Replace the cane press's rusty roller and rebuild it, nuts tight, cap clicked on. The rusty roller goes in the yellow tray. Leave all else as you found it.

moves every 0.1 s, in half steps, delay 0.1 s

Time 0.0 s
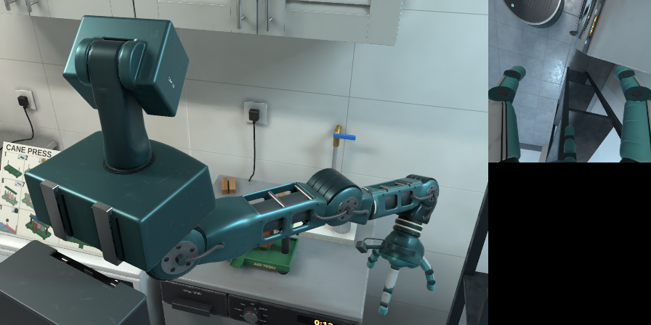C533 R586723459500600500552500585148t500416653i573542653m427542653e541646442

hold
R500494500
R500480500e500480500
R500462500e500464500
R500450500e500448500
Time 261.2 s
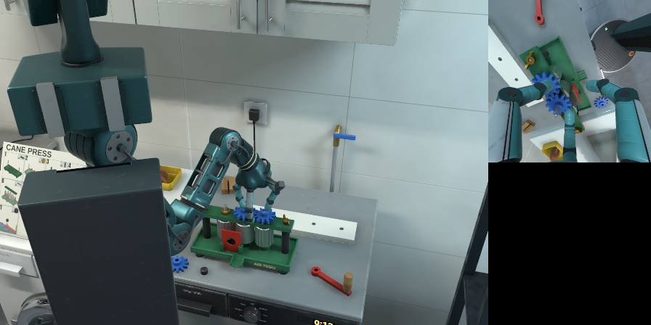C533 R502718522501600500404501471062t500461652i534520653m466520653e452697477

R410564476499504502500
R406566497500504500500
R404566509500504500500
R404566518499504502500
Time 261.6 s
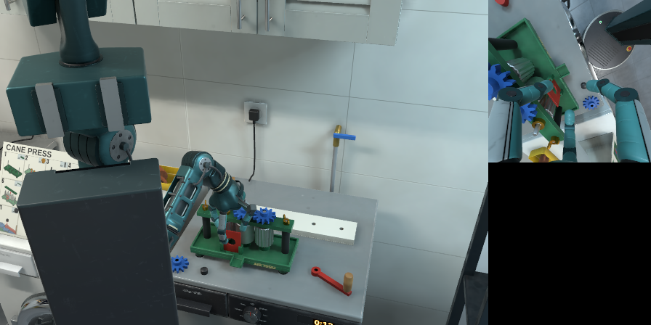C533 R482732518501600500404501473062t500461652i534520653m466520653e436703461

R404564521499504502500
R403564523502504501500
R403564523502504501500
R406562522501504503500
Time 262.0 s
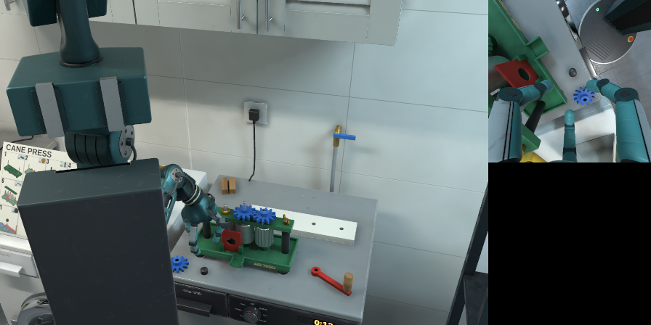C533 R464744522501600500403501476062t500461652i534520653m466520653e433703456

R412558520
R431546517501502503500
R455530512
R477514505
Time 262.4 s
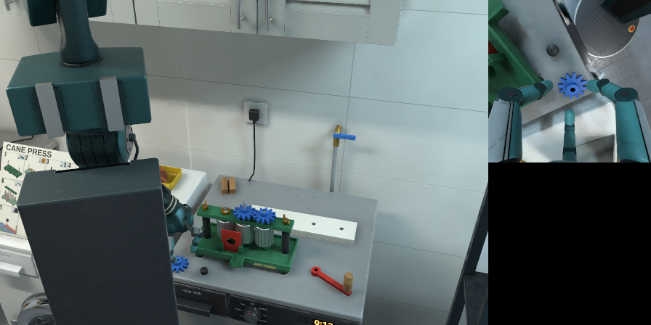C533 R447755526501600500403501478062t500461652i534520653m466520653e432703456

R493504501
hold
hold
hold
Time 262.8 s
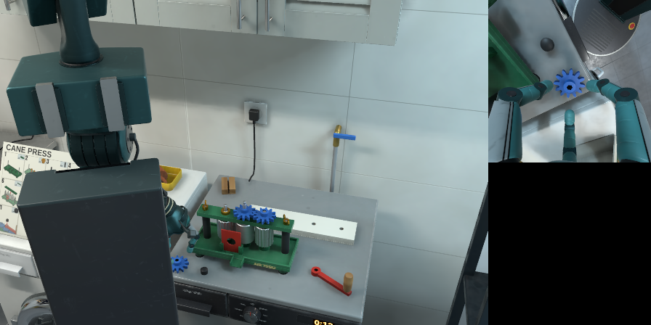C533 R446755526500600500402500478062t500461652i534520653m466520653e431703456

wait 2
R499518502t500505500i495497500m505497500
R499538502t500511500i490494500m510494500
R499544502t500512500i489494500m511494500
R500536500t500512500i489494500m511494500
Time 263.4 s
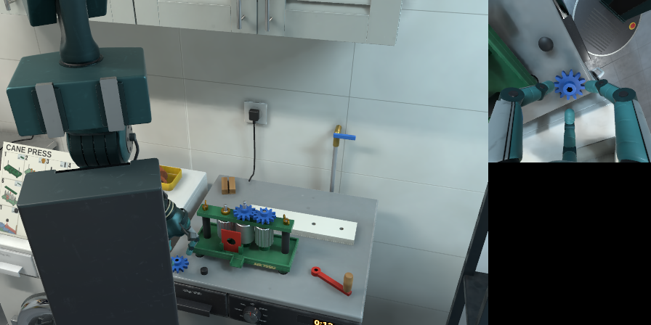C533 R446759526500600500403500478053t500466652i530517653m469518653e431703456

R500520500t500512500i489494500m511494500
Rt500512500i489494500m511494500
Rt500502500i497499499m503498499
Rt500505497i492495496m508495496
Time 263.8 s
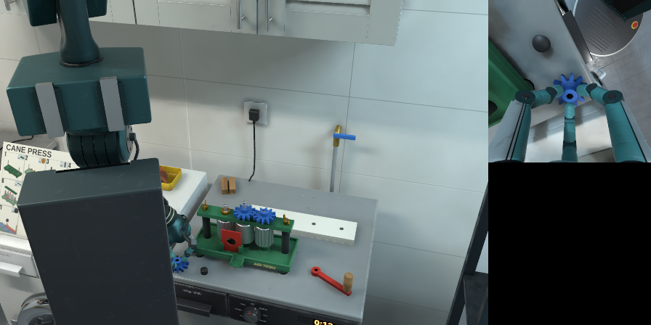C533 R446764526500600500403500478024t500480653i518510653m482510653e432703456

Rt500511493i485491490m514492491
Rt500516492i480489488m518490489
Rt500514493
Ri482489490m516491491
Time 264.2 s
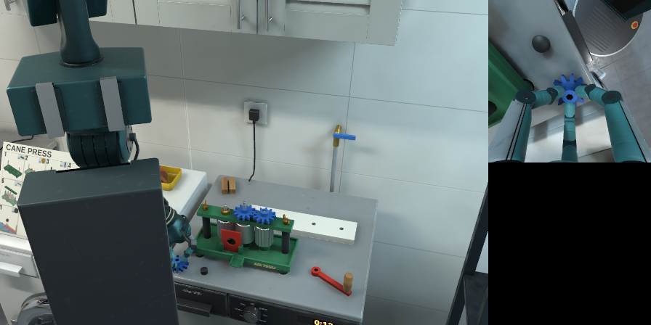C533 R446764526500600500403500478020t500481651i516509651m485509651e432703456

Rt500509496i488493494m510494495
hold
R502498501
R502484501i488492494
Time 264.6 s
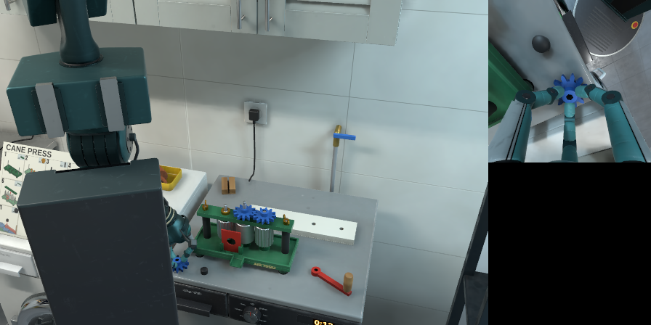C533 R446764526500600500403500478020t500481651i516509652m485509651e431703456

R500462500500498500500
R500432500500494500500
R500408500500488500500
R504392502498484499500t500510495i487491493m511493494
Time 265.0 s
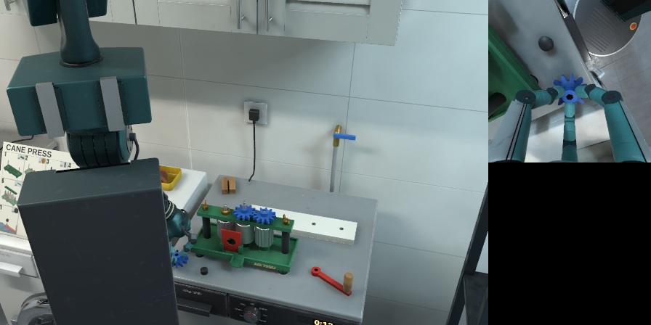C533 R447754526500600500403500475020t500481651i516510652m485509651e432703456

R509388505498484499500t500512494i485490491m513492493
R522388514500488500500t500513494i483489490m515491492
R537396520500492500500t500514493i482488489m515490491
R556410531498500499500i482488489m515490491
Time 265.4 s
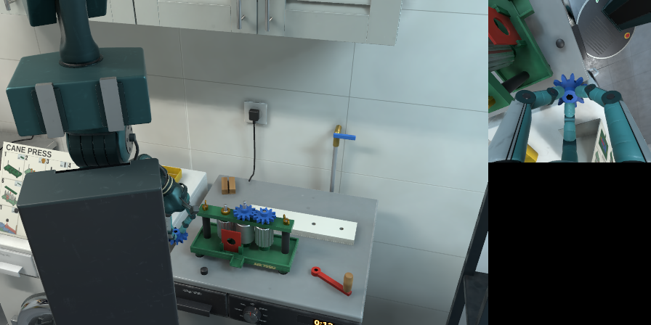C533 R449734527500600500406500466020t500482651i516509651m485509651e432703461

R573426538498510499500i483488489m515490491
R587442545500520500500t500511495i486490492m512492493
R595458547500526500500t500509496i489492494m509494495
R600474550500528500500i489492494m509494495
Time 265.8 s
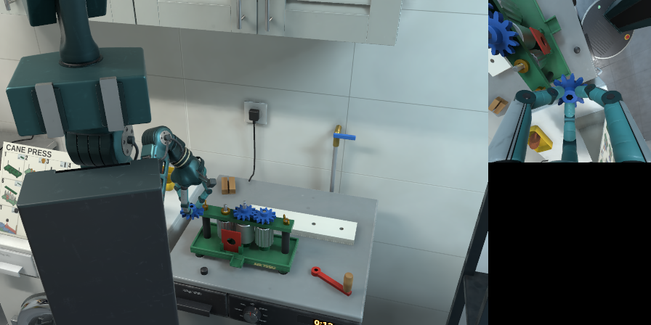C533 R465717536500600500404500474020t500481651i516509651m485509651e438698481

R597486548500528500500t500511495i487490492m511492494
R571506537501522498500t500513494i485489491m513491492
R543522521501514498500t500514493i483488490m515490491
R516522509i483488490m515490491
